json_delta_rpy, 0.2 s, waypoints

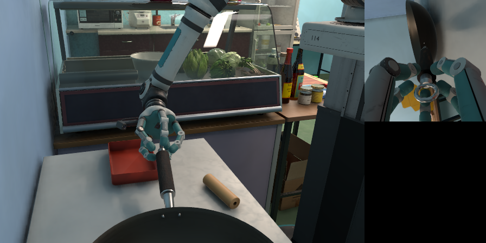R 662 -55 125, 35 90 -27, -86 20 -46, 34, tips 0 -25 147, 25 -8 146, 15 21 146, -15 20 147, -25 -8 146. Base. Camera 965 550 480, -47 -79 -38, -86 50 2

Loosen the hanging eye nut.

{"arm": {"position": {"x": 0.0, "y": -0.2, "z": 0.1}, "grip": 0.14, "thumb": {"thumb_x": 0.0, "thumb_y": 6.5, "thumb_z": -2.5}, "index": {"index_x": -8.5, "index_y": 3.0, "index_z": -3.5}, "middle": {"middle_x": -5.0, "middle_y": -7.4, "middle_z": -3.5}, "ring": {"ring_x": 6.0, "ring_y": -8.0, "ring_z": -4.5}, "little": {"little_x": 8.5, "little_y": 3.0, "little_z": -3.5}}, "base": {"forward": 0.1, "left": -0.1, "turn_left": 0.0}}
